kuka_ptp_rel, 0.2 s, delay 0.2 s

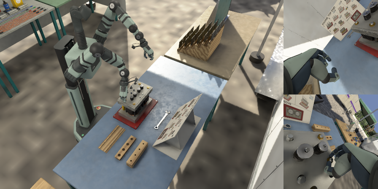R joints 142 -6 31 114 59 -28 78, 445 -192 196, 0 0 -100, 19 -98 0, 5, tips 11 26 90, 15 51 92, 5 36 55, -8 34 49. L joints 162 26 14 119 17 -9 -29, 500 204 281, 0 0 -100, -96 29 0, 14, tips 14 -21 90, 14 -59 91, 5 -36 62, -8 -34 56. Torso joints 723. Base. Camera 907 -1174 1428, -22 64 -74, 95 31 -1

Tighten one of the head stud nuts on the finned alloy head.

R: PTP_REL {A1 -2.08, A2 -0.80, A3 -0.64, A4 -4.65, A5 2.46, A6 -6.05, A7 3.68}
R: GRIP(0.0)
R: SET_middle({middle_x 0.0, middle_y 1.0, middle_z -1.5})
R: SET_ring({ring_x 0.0, ring_y 1.0, ring_z -0.6})
L: PTP_REL {A1 0.08, A2 0.05, A3 -0.04, A4 0.07, A5 0.00, A6 0.02, A7 -0.03}
L: GRIP(13.7)
